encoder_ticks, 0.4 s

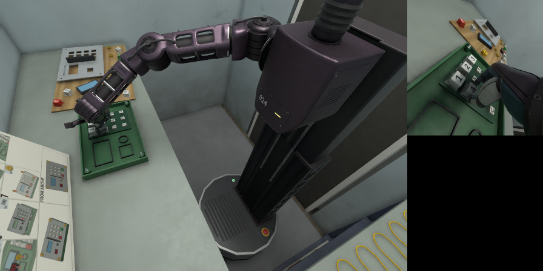R joints 80 31 -120 48 72 -75 120, 571 -367 894, -4 0 -100, -3 -100 0, 11, tips 11 23 104, 12 56 105, 5 38 52, -9 36 47, -18 35 43. Torso joints 755. Base. Camera 473 263 1501, -33 -55 -77, -90 43 7
2957,2398,678,2596,2871,1192,3419,11,11,23,104,12,56,105,5,38,52,-9,36,47,-18,35,43,755,0,0,2048

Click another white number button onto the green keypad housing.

2945,2391,681,2579,2871,1200,3413,0,13,34,101,14,44,102,5,37,53,-9,36,46,-18,35,43,755,0,0,2048
